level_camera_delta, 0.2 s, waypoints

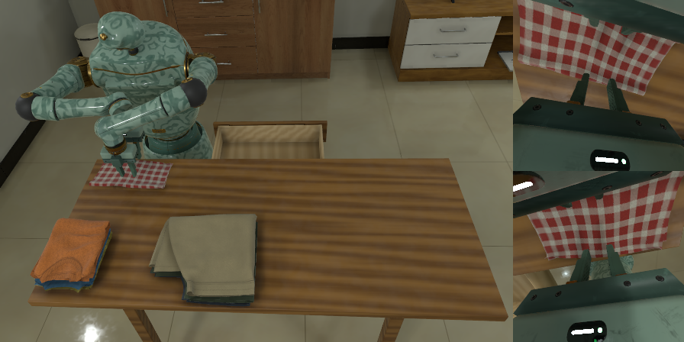R -521 1010 1129, 0 99 -11, -100 0 5, 30. L -523 1012 1041, 0 100 4, 100 0 -6, 34. Base. Camera 1827, -5 70 71, 100 7 0

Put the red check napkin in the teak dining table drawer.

R500500500500500500500 L501501499499499501500 B500500488
